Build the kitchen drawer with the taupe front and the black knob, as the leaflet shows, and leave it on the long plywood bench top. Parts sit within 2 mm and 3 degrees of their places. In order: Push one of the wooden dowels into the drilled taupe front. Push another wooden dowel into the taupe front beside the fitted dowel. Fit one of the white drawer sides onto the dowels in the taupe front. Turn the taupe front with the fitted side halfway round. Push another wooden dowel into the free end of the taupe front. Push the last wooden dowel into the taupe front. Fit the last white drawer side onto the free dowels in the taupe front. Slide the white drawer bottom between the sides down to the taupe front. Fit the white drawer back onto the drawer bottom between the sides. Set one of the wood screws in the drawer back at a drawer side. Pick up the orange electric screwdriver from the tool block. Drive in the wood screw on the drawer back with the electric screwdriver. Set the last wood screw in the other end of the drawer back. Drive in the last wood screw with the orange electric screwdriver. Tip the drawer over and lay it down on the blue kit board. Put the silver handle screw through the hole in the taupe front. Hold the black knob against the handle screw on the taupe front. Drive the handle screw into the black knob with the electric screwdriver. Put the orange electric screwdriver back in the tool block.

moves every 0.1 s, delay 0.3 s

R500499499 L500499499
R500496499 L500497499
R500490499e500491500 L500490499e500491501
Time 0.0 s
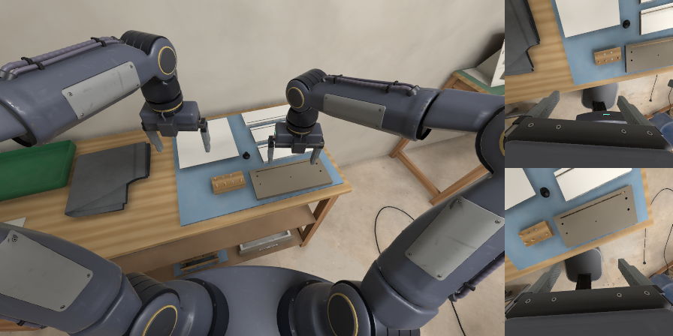C554 R528625345500600500600500499110e577544288 L457605339500600500600500499110e427536268 E501553

R500482499e500482501 L500482499e500482500
R500479499e500478501 L500479499e500478501
R500482499e500480502 L500481498e500480501
R500488499e500487501 L500488499e501487501
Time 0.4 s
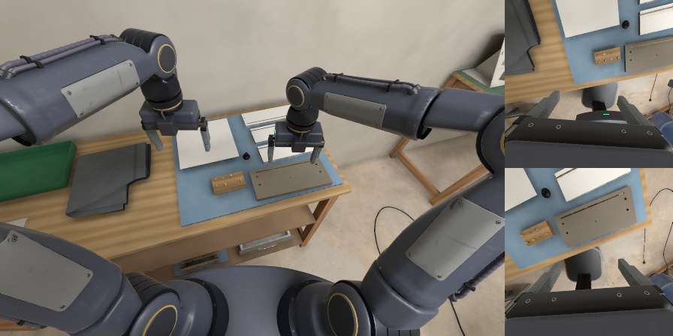C554 R528624345500600500600500499110e577545288 L457605340500600500600500499110e427537268 E501553

hold
hold
hold
hold
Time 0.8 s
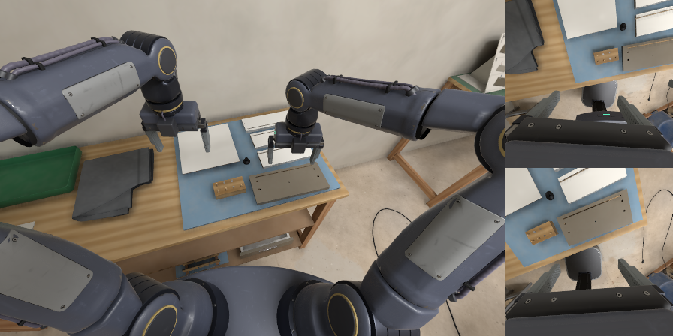C554 R528625345500600500600500499110e577544288 L457606340500600500600500499110e427536268 E501553

hold
B502495503
B505486507
B509475513
B513466518
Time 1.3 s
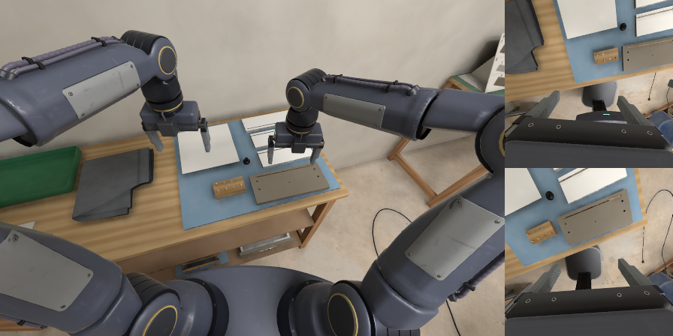C554 R528625345500600500600500499110e577544288 L457605340500600500600500499110e428536268 E501553

B517457524
B520450527
B522444530
B524440533
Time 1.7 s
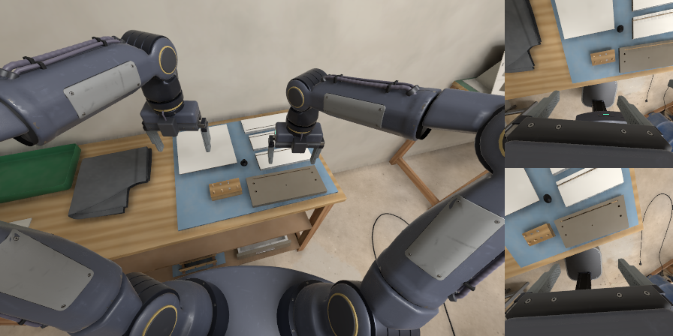C554 R529625345500600500600500499110e578544288 L457605340500600500600500499110e429536268 E501553

B525438534
B525438534
B525440533
B523444531
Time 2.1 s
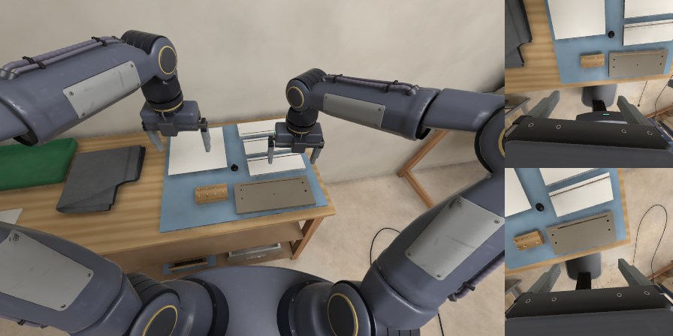C554 R528625345500600500600500499110e577544288 L457605340500600500600500499110e428536268 E501553

B520448528
B518454525
B515462520
B511472515
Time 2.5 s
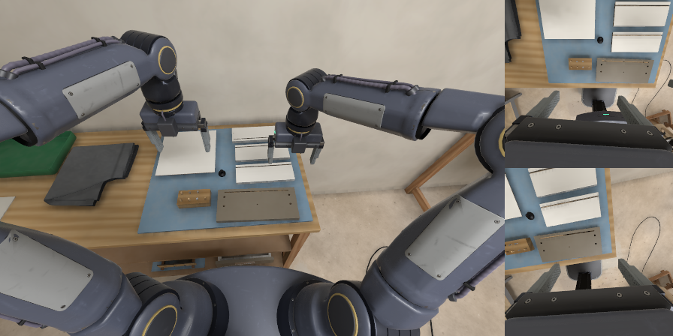C554 R528625345500600500600500499110e577544288 L457605340500600500600500499110e427536268 E501553

B506483510
B502493505
R498499498
hold
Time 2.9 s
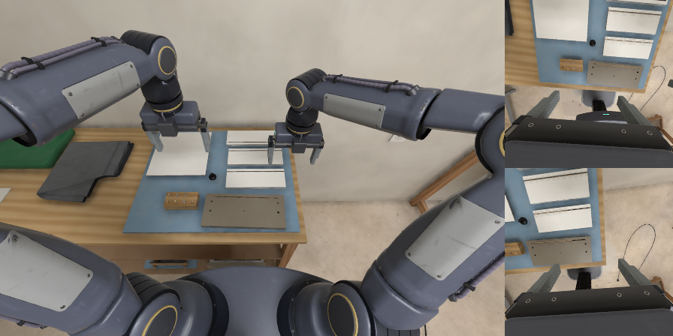C554 R528625345500600500600500499110e576544287 L457605339500600500600500499110e426535267 E501553

hold
hold
hold
hold
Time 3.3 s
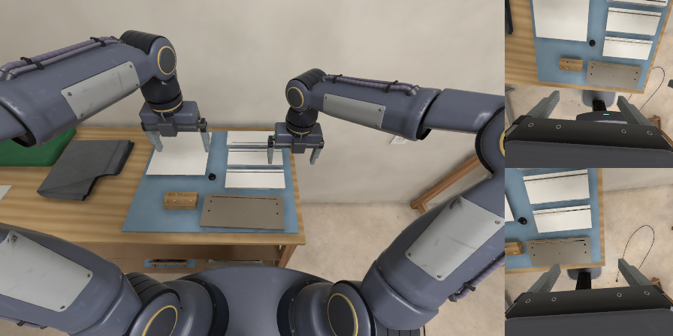C554 R528625345500600500600500499110e577544288 L457605340500600500600500499110e428536268 E501553

hold
R506498503497507503500 L498501499500500500460
R511497506494514506500 L496506499500500500460
R514496508493517507500 L493525500500500500460
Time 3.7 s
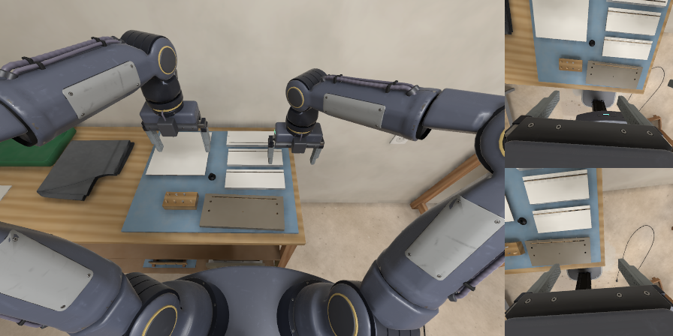C554 R528625345500600500600500499110e577544288 L457605340500600500600500499110e428536268 E501553

R514496508494516507500 L490544500
R513496508494516507500 L489553499500500500460
R513496508493516507500 L489554499501500500460
R513496509493517507500 L490554499501500500460
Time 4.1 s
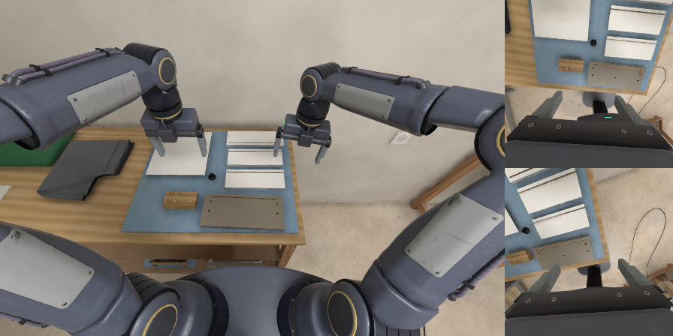C554 R533624348491599493598507479110e579545289 L455613340500600499600500499091e427536268 E501553

R513495508493516506500 L490553499500500500465
R513495508493516506500 L490554499
R513496509494516507500 L490553500
R513496509494517507500 L489553500
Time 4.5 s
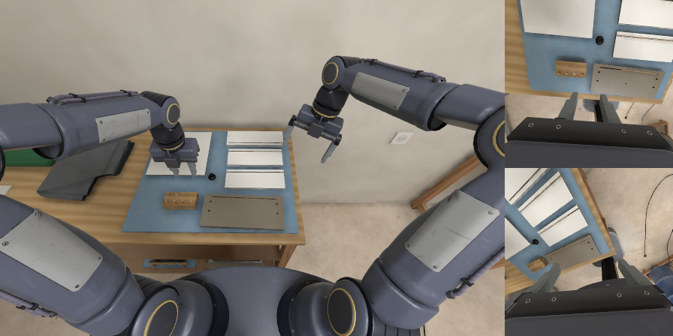C554 R538622352478597486588514455110e582547290 L450637340500600500600500499034e428537275 E501553

R513495509493517507500 L490552500501500500500
R512495509493516507500 L493544499
R513495509494516507500 L496533499
R514495509494517507500 L498517499
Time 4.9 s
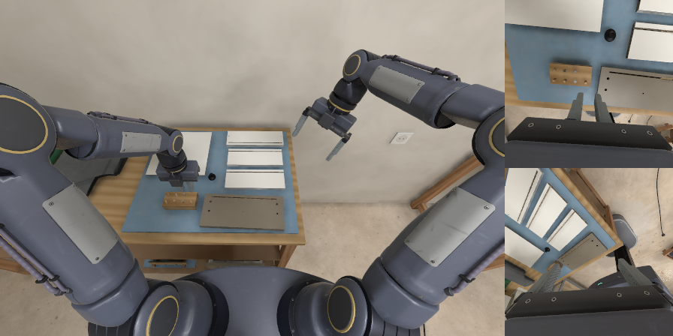C554 R544621356465592484573516434110e585549292 L446660340500600499600500499020e430542289 E501553

R513495510493517507500
R513495510493516507500 L500499499
R513495510493516506500
R513495510493516507500
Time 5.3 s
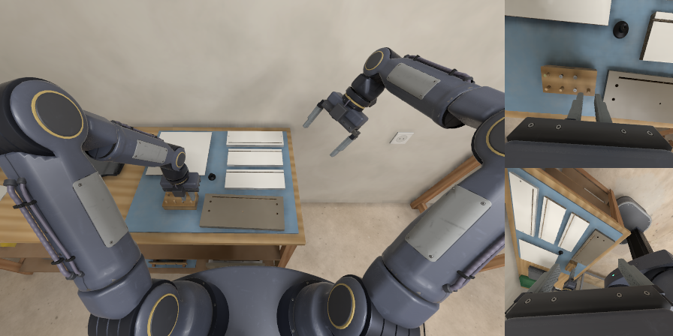C554 R550619361452586485553515416110e588551293 L444672340500600500600500499020e431548299 E501553

R512495510494516507500
R513495510494517507500
R514495510494517507500
R513495511494516507500
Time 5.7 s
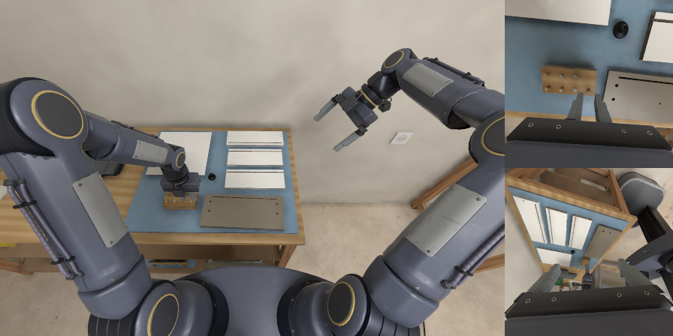C554 R555617366440579489530510405110e590554295 L444672340500600500600500499020e431548299 E501553

R512495510494515506500e509508502
R508497506496510504500
hold
R499499499
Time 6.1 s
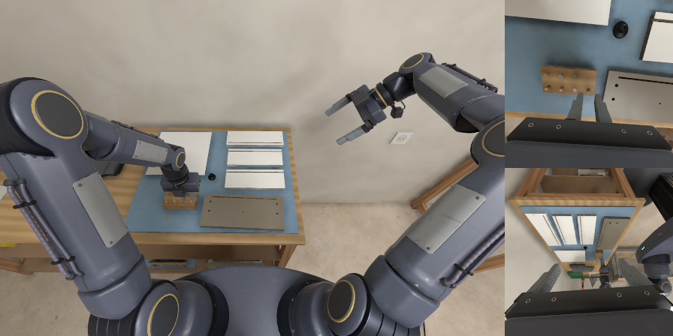C554 R561615371431572498505502400110e593556295 L444672340500600500600500499020e431548299 E501553

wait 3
R499499498
R499498498 L499499498
R499498498
hold
hold
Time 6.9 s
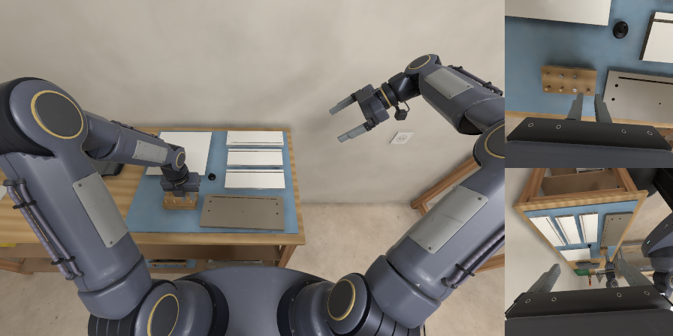C554 R563614372429571500499500400110e595558295 L444672340500600500600500499020e431548299 E501553

hold
E507497
E528490
E559479
E592467
E621457
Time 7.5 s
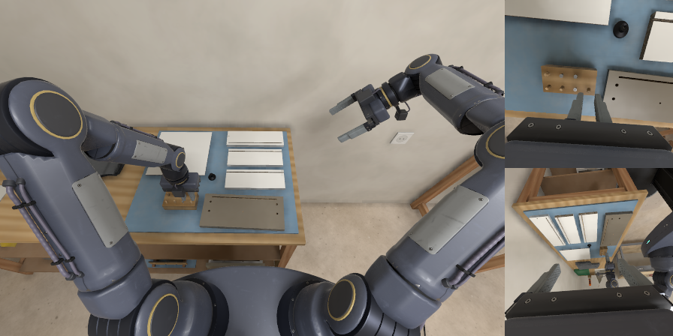C554 R563614371429571501499500400110e595557294 L444672340500600500600500499020e431548299 E501553

E640450
E646447
E640449
E623456
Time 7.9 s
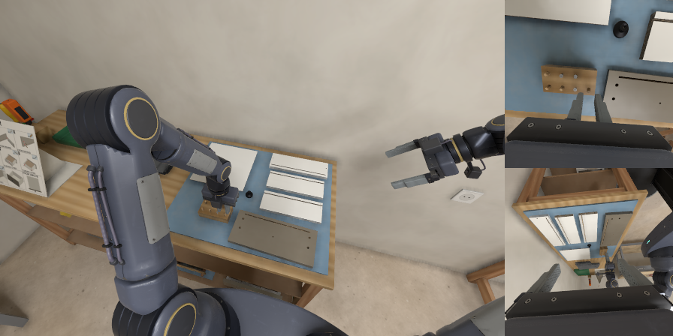C547 R605617342433571524467500406110e611560259 L483674351500600500594500466020e457550316 E520547

E594466
E559479
hold
hold
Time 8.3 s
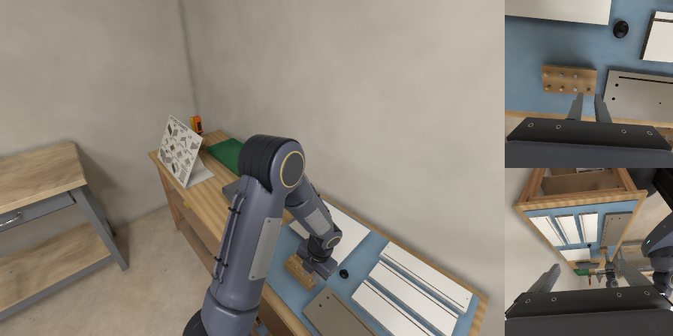C535 R651621261458571557419500441110e608565190 L555679338500600500559500419020e514555324 E554534

hold
hold
hold
hold
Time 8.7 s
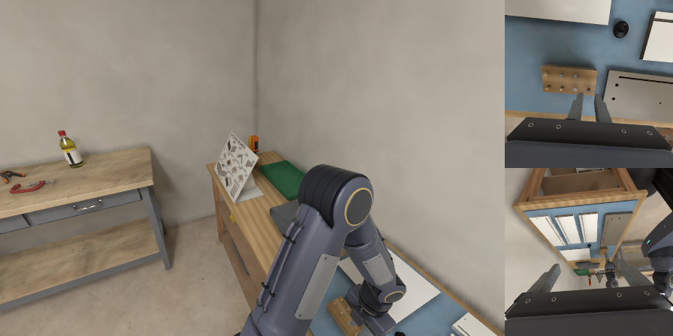C531 R655623230471571565409500459110e599566168 L576681324500600500541500409020e533556319 E566530

E499501
E486506
E461518
E428533
E396547
E370559
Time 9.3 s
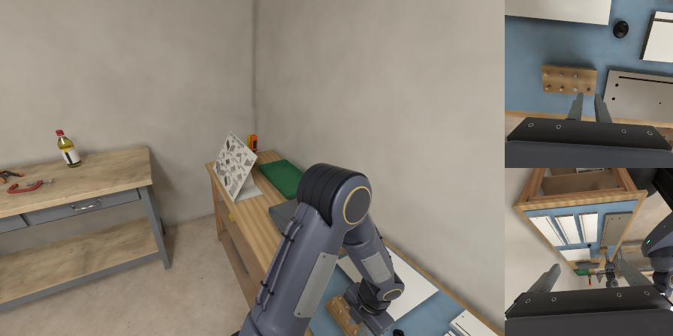C531 R655623234469571564410500456110e600566171 L574680326500600500543500410020e531556320 E564531

E356565
E354566
E363562
E384553
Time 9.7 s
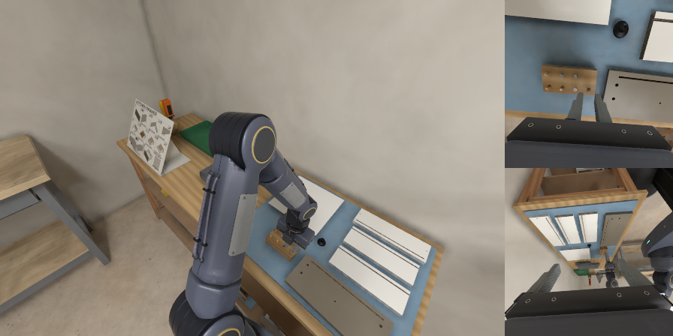C543 R637618300445571544437500422110e614562220 L525676349500600500578500437020e488552325 E539542

E416538
hold
hold
hold
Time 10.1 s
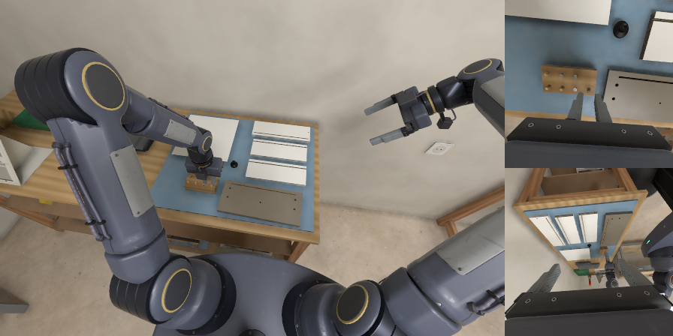C558 R577613365430571508489500401110e601556285 L456670346500600500599500489020e438546306 E507557

hold
hold
hold
hold
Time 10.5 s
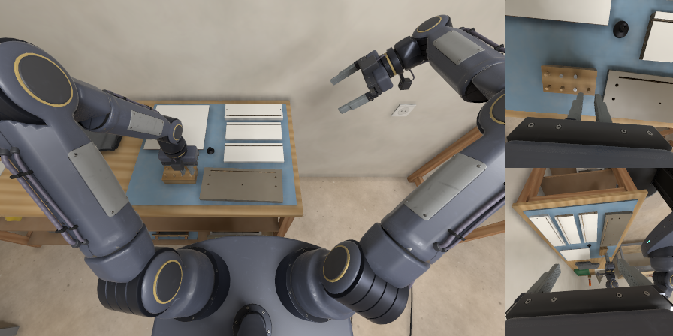C560 R561612374429571500500500400110e594555297 L443670341500600500600500500020e430545299 E500560

L500510500
L499519501500499500500
L499520500
L500514500
L500507499
hold
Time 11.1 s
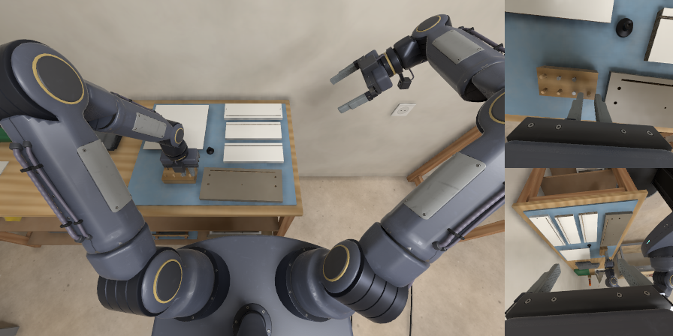C560 R561612374429571500500500400110e594555297 L443675341500600500600500501020e431548303 E500560

hold
L499499499500500500479
hold
L500500499
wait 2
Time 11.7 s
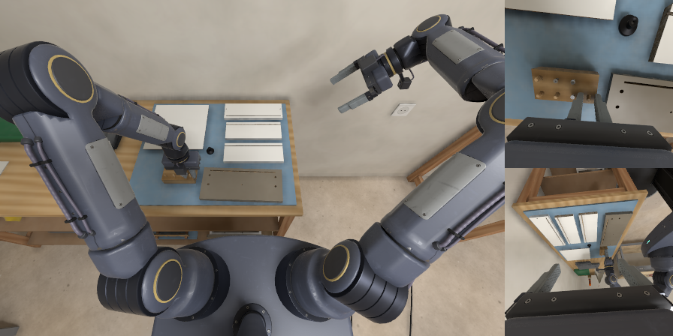C560 R561612374429571500500500400110e594555297 L443678341500600500600500501020e431550306 E500560

hold
hold
hold
hold
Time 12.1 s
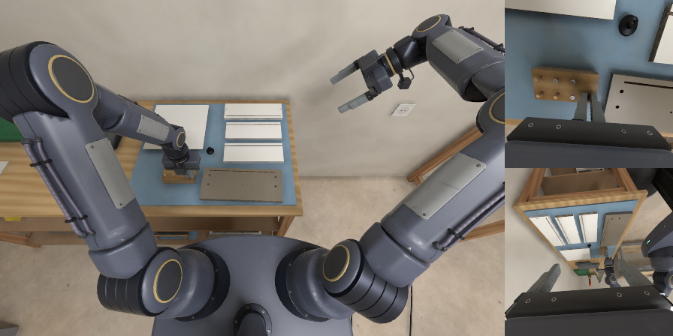C560 R561612374429571500500500400110e594555297 L443678341500600500600500501006e431550306 E500560

L500484499
L501471500
L511474501
L523487503
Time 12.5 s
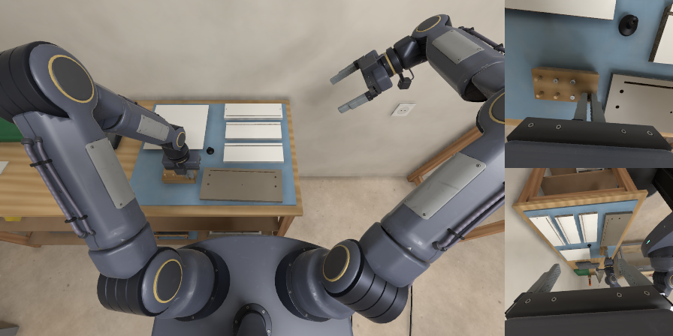C560 R561612374429571500500500400110e594555297 L443678341500600500600500501006e431550306 E500560

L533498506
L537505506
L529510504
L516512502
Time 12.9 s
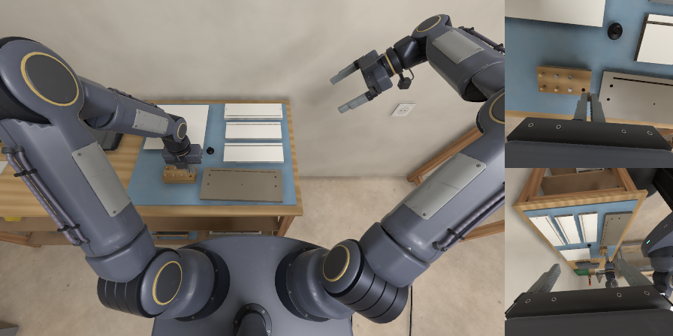C560 R561612374429571500500500400110e594555297 L448669342500600500600500501006e433545301 E500560

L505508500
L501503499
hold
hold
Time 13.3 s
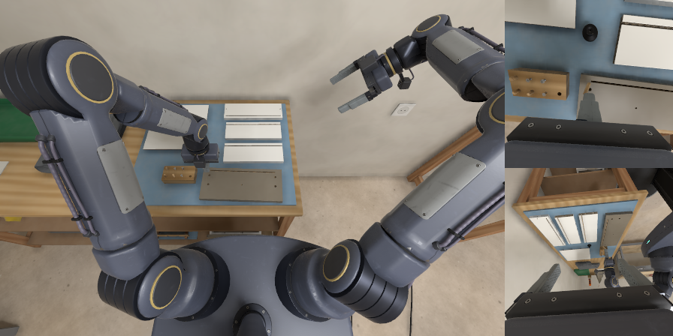C560 R561612374429571500500500400110e594555297 L459672344499600499600501501000e440548306 E500560

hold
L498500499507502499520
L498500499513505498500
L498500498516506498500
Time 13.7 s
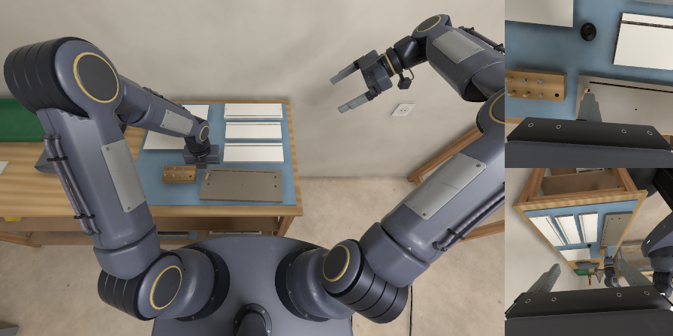C560 R561612374429571500500500400110e594555297 L460673344500600500600500501000e441548307 E500560

L498500499516506498500
L498500499516506497500
L498499498516506497500
L498499498516505497500
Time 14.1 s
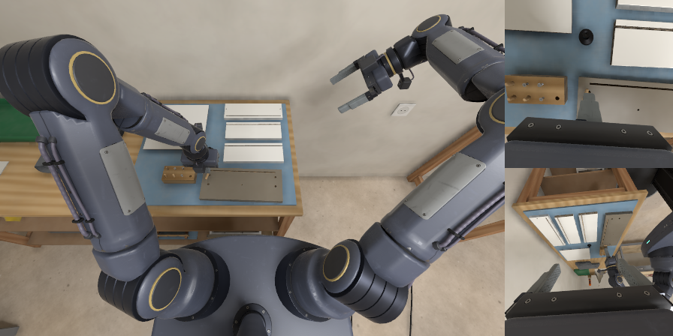C560 R561612374429571500500500400110e594555297 L459674344502599515600499495005e443545303 E500560

L499499498516505497500
L498498499516506498500
L498498499517506498500
L498498499517506497500
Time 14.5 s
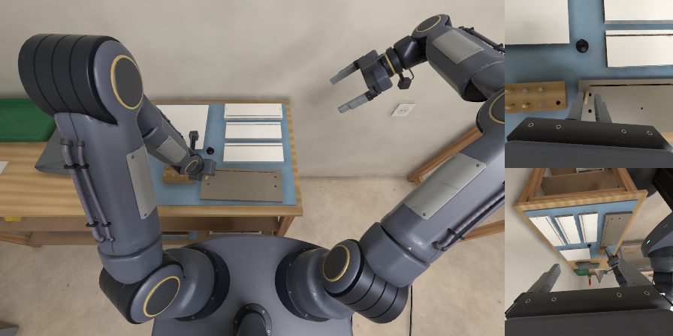C560 R561612374429571500500500400110e594555297 L458674344508592537599497486020e455544301 E500560

L498498498517506497500e513524524
L497498498516505497500
L498497498515505498500
L499497499510503498500
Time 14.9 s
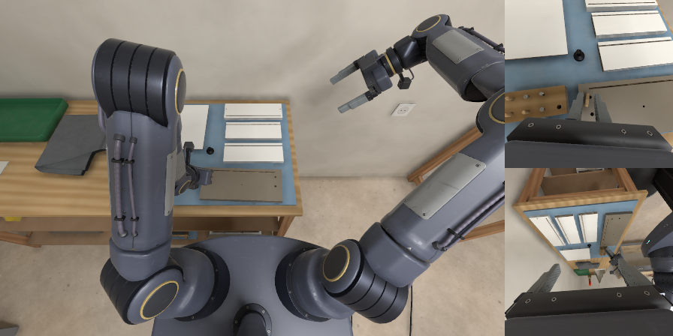C560 R561612374429571500500500400110e594555297 L458673343516581557597498477020e465550307 E500560

hold
hold
hold
hold
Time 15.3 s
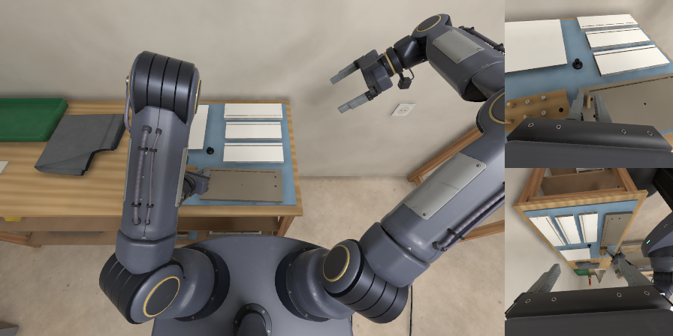C560 R561612374429571500500500400110e594555297 L457672343522568570595500470020e467559316 E500560

L500507499500499500500
L501514498500498500500
L500514498500498500500
L500511499
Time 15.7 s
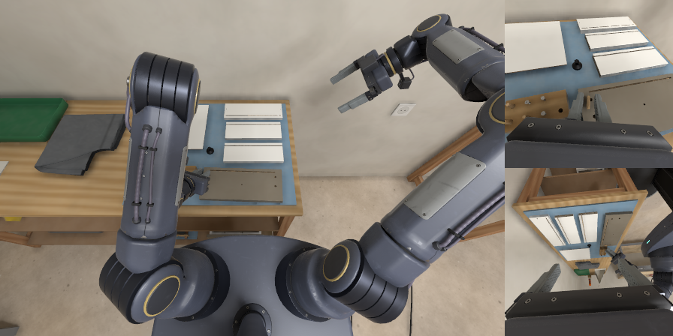C560 R561612374429571500500500400110e594555297 L457672343522567571595500470020e467560317 E500560

L499508499
L500507499e505511506
hold
hold
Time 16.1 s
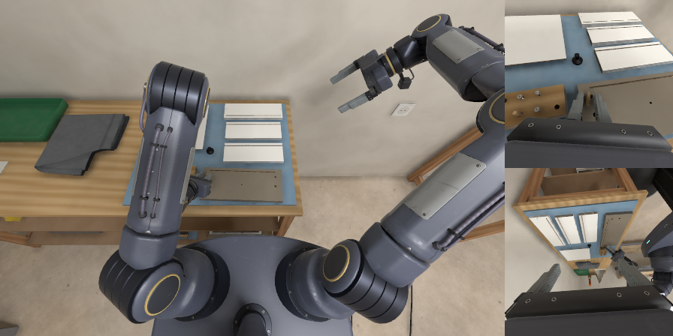C560 R561612374429571500500500400110e594555297 L458678343520567571596500472020e469567321 E500560

hold
L499500499500500500480
hold
hold
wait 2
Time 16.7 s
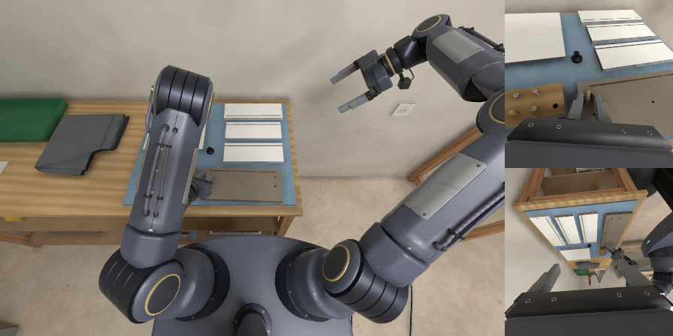C560 R561612374429571500500500400110e594555297 L458680343521567571596500472020e470570323 E500560

hold
hold
hold
L499493499
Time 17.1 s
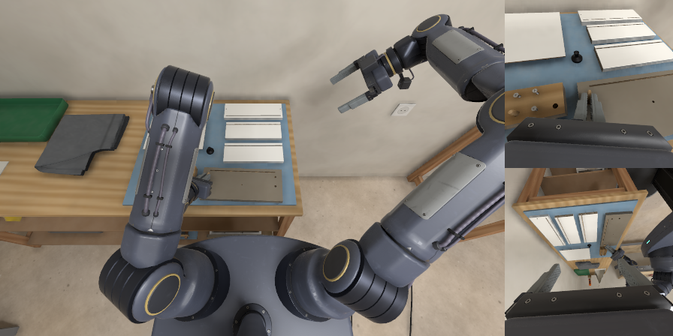C560 R561612374429571500500500400110e594555297 L458680343520567571596500472006e470570323 E500560

L499488499499500500500
L500488500493500502500
L501492500486499503500
L501493500482499504500
L501494500480499504500
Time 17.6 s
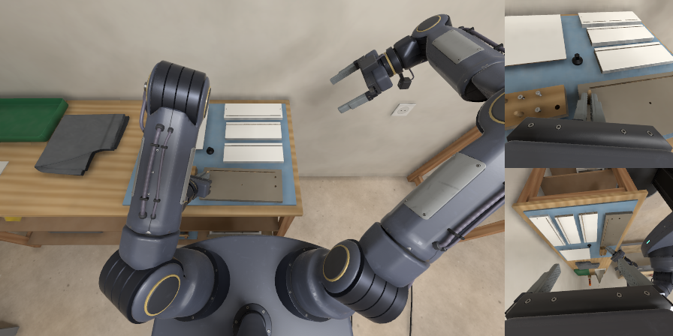C560 R561612374429571500500500400110e594555297 L458677342520569570596500472006e469566321 E500560

L500496500481499505500
L500497499481499505500
L499497499482499505500
L497497501483499504500
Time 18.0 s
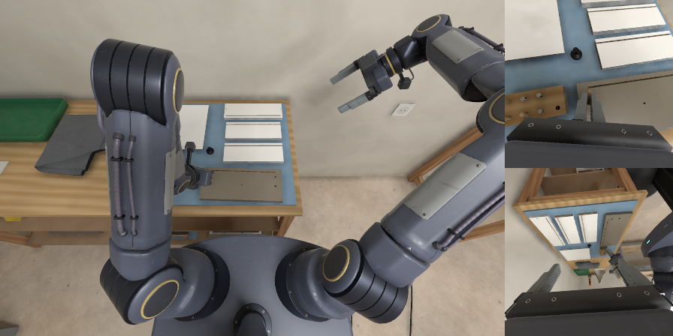C560 R561612374429570500500500400110e594555297 L458674343515585550597498474006e464549306 E500560

L498497501483499504500e438508503
L498496501482499504500
L502498498481499504500
L502499498480499504500
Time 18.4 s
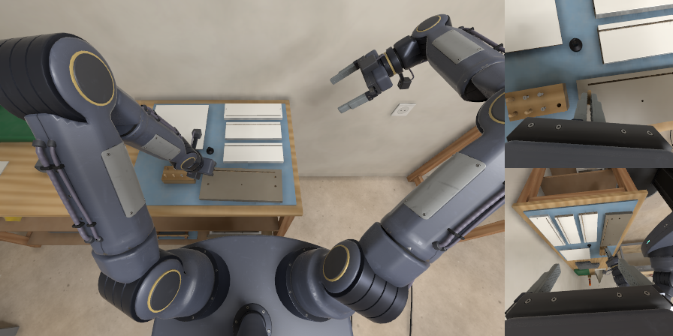C560 R561612374429571500500500400110e594555297 L458673344509596527597498476006e443544301 E500560

L502499498481499504500
L501499499481499504500
L501500499481499505500
L501501499481499505500
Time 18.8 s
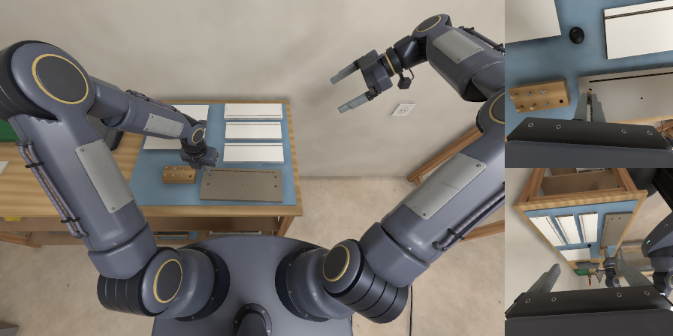C560 R561612374429571500500500400110e594555297 L459672344503600499598497478006e431549305 E500560

L501501499481499504500
L500501500481499504500
L500502500481499504500
L500502499481499505500
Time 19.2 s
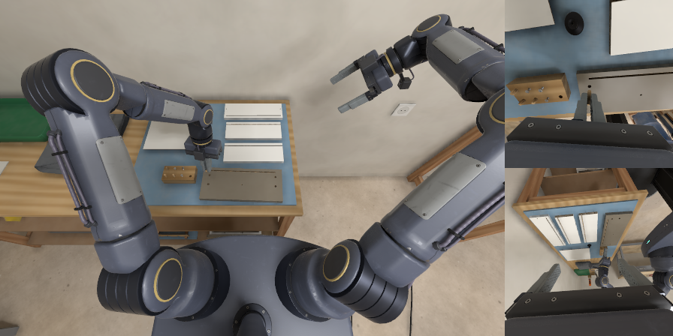C560 R561612374429571500500500400110e594555297 L459672344496596472598498480006e433557314 E500560

L500503499481500505500
L500504499482500504500
L500503499487499503500
hold
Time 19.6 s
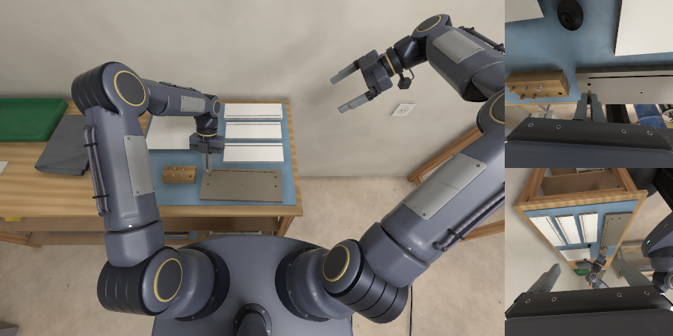C560 R561612374429571500500500400110e594555297 L460673345491584446598499482006e438569324 E500560

hold
hold
hold
L499505500
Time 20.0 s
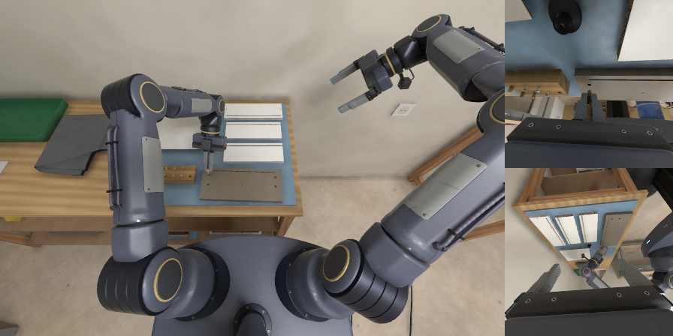C560 R561612373429571500500500400110e594555297 L460674345489574434599500483006e441579330 E500560

L499509500
L499509500
L499507499
L499506499
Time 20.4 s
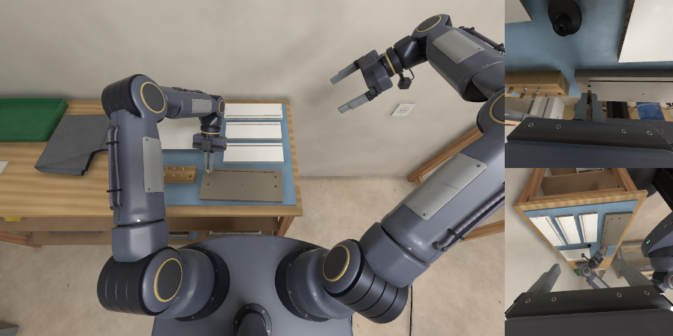C560 R561612374429571500500500400110e594555297 L460676345489574434599500483006e441579330 E500560

L499506499
L499505499
hold
hold
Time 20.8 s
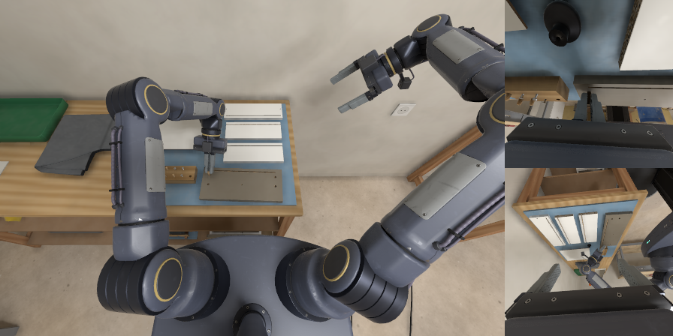C560 R561612374429571500500500400110e594555297 L460678345489574434599500483006e442581331 E500560

L499501499500500500510
L499499499
L499499500
L499498499
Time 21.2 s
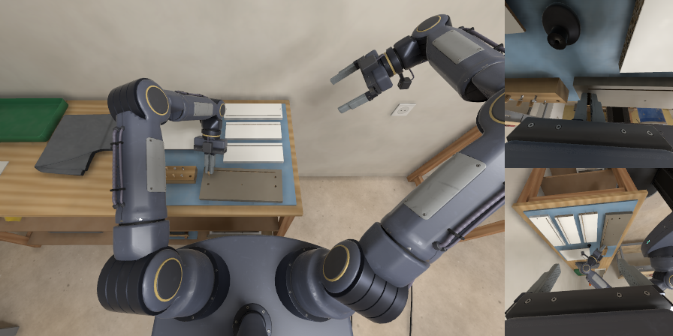C560 R561612374429571500500500400110e594555297 L460679345489574434599500483006e442582332 E500560

L499493499
L500489498502500500500
L500490498507499499500
L499493498513497498500
